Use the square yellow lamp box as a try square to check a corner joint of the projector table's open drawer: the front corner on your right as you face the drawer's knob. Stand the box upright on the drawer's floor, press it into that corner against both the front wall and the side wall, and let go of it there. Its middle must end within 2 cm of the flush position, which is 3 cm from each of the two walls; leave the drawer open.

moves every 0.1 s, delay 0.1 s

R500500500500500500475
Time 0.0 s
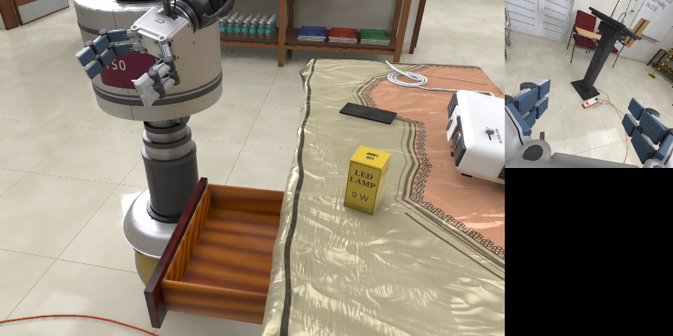C533 R442562401444536426418486555120e477456450

R507500499503498500500
R517501499506495500500
R528501498510492499500
R536501498513490499500
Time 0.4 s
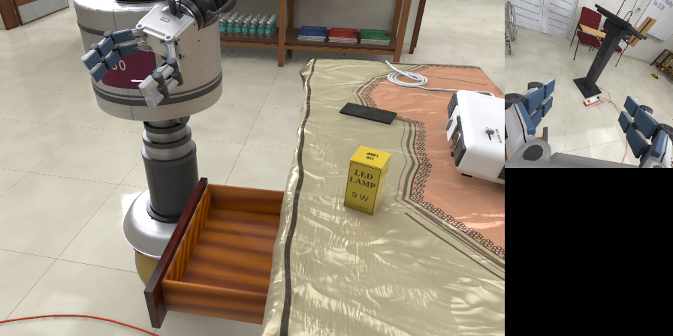C533 R446562401447541425415483551106e477455451

R540500497515489499500
R542500498515488499500
R541500498514487499500
R540500499514486499500
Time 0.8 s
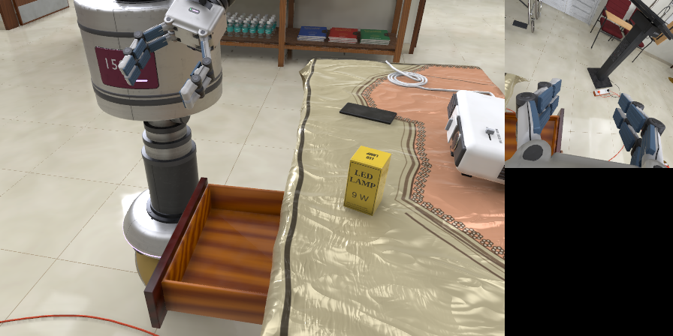C533 R463562400460556428409475532095e476447459

R539499499513486499500
R539499500513486498500
R539500501513486498500
R539499501512485498500
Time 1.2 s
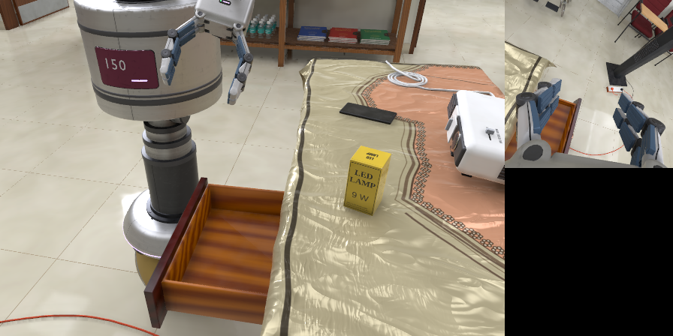C533 R479562400474570433404473508095e474442464

R538500501511484497500
R537500502511484497500
R535502503511484497500
R534503504510484497500
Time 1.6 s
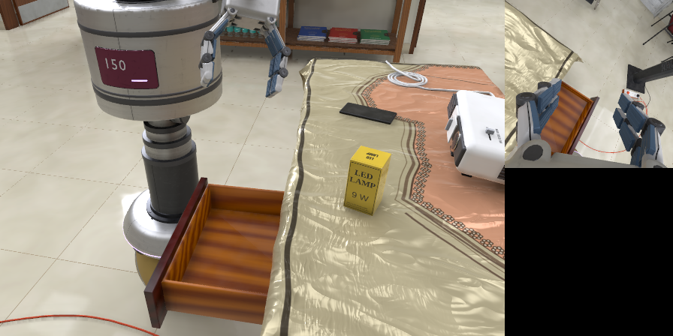C533 R495562401491581442404476483095e472439467

R533504505509483496500
R532506507509483496500
R530508508508483496500
R530510509508483495500
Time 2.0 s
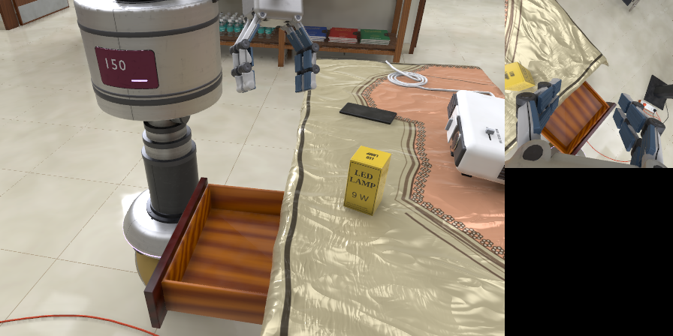C533 R509564404507588453411484458095e471439466

R529512511507483494500
R528513511506483494500
R527516513505482494500
R527519514504482493500
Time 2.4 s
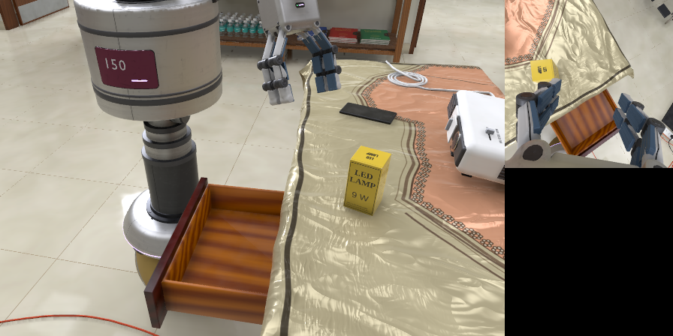C533 R521569408524590464423496436095e473442463

R526521516503482493500
R525523518501482493500
R524526519499482492500
R522527518497483492500
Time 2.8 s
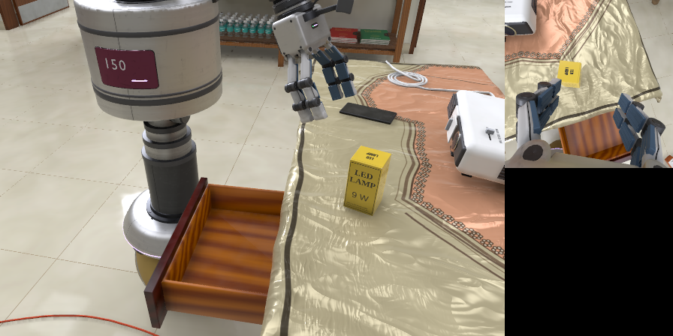C533 R532578415541588476442504419095e477448459

R520527516495484493500
R518525513494486493500
R514520509494489494500
R510514504494492495500
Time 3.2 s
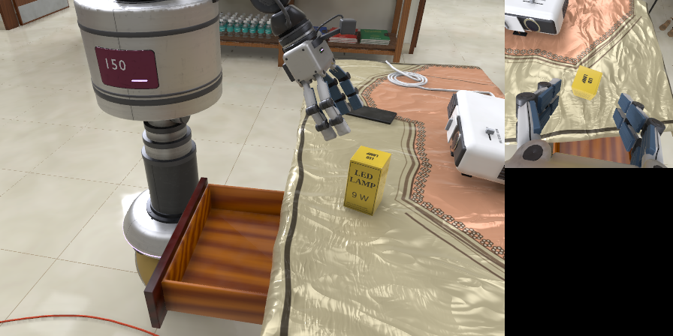C533 R540588421554582480462503408095e484458454

R505507501496495497500
R502503501
hold
hold
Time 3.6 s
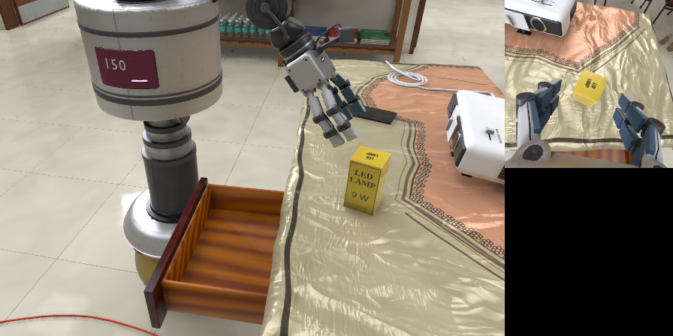C533 R542591421558579480467500406095e486463452

R500501500
R505506497500501500500
R511513494500502500500
R516520493500503500500
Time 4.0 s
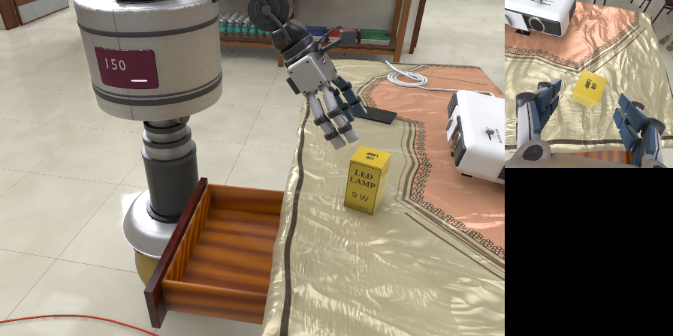C533 R544593421558579479466500406095e487464452

R518523492500504500500
R518524492500503500500
R517523492
R513518494
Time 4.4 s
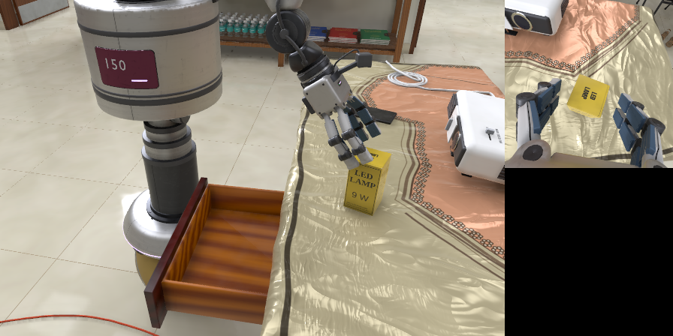C533 R551602417557579477462500407095e492473451

R509512496
R505505499
R501502500
hold
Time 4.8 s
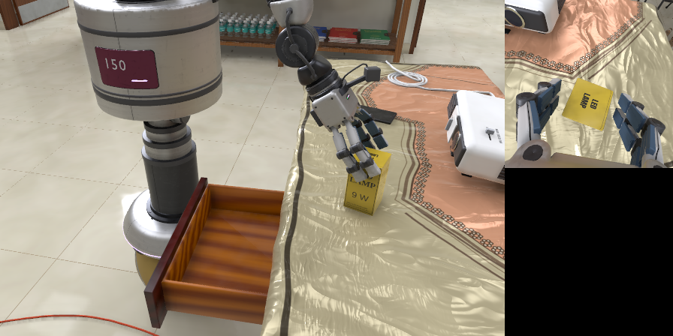C533 R554607416557579477462500407095e495480450

R500500500500500500463
hold
hold
hold
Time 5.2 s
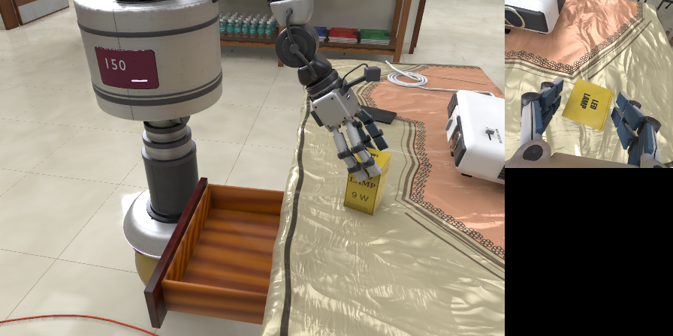C533 R554607416557579477462500407086e495480450

hold
hold
hold
hold
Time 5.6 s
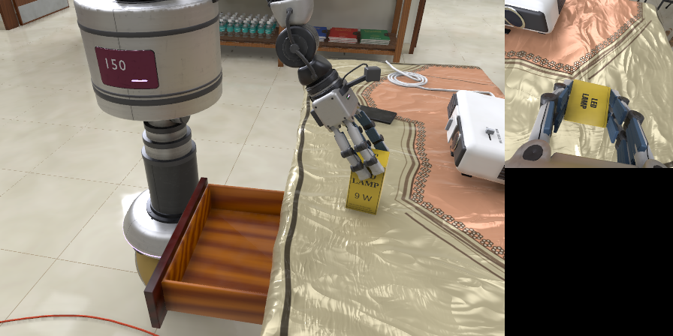C533 R554607416557579477462500407061e495480450

R500499500
R499493499500500500495
R499486499
R497480499
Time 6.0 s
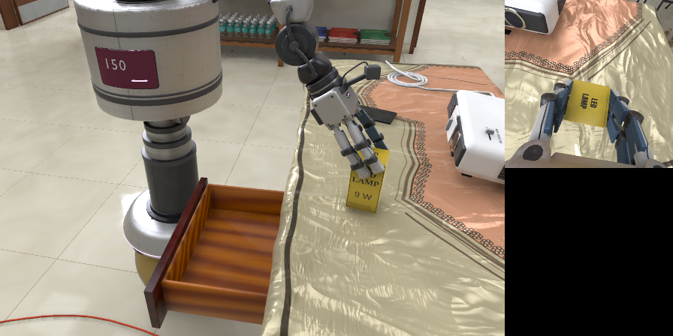C533 R554605416557579477462500407061e495479450

R494478499
R492480498
R491485497
R494492498
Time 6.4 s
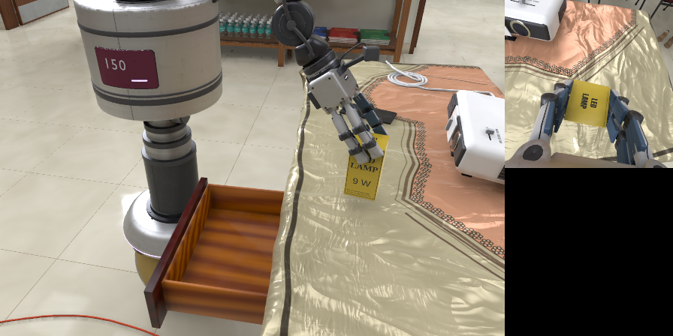C533 R552597415557579477462500407061e492471452

hold
hold
hold
R489499497
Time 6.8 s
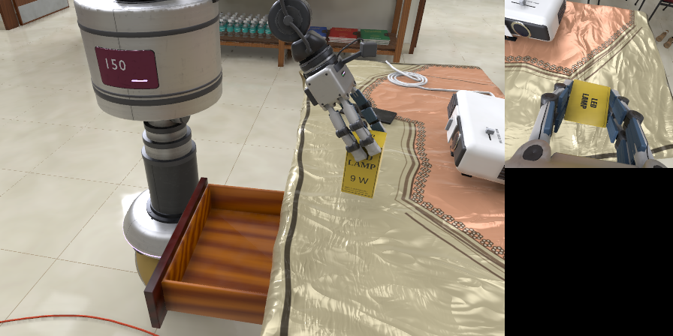C533 R551596415557579477462500407061e490469451

R476499493500499500500
R461498489500498500500
R452498487500497500500
R447499486500497500500
